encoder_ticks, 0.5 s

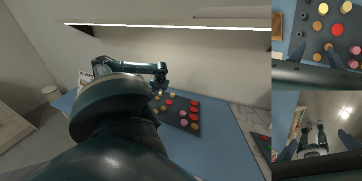R joints 129 41 -92 116 -54 97 -103, 327 -130 404, 0 0 -100, 0 -100 0, 110. L joints 107 105 -113 119 -114 80 -115, 329 526 165, 20 25 -95, 74 -67 -2, 58. Torso joints 482. Base. Head 75 39. Camera 51 83 572, 20 76 -62, 97 -25 0
3511,2510,996,3366,1438,3154,876,110,3268,3239,765,3401,750,2958,741,58,482,0,0,2048,2906,2487

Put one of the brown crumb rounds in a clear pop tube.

3511,2511,996,3367,1438,3154,876,110,3164,3068,654,3352,684,2774,887,58,482,0,0,2048,2904,2487
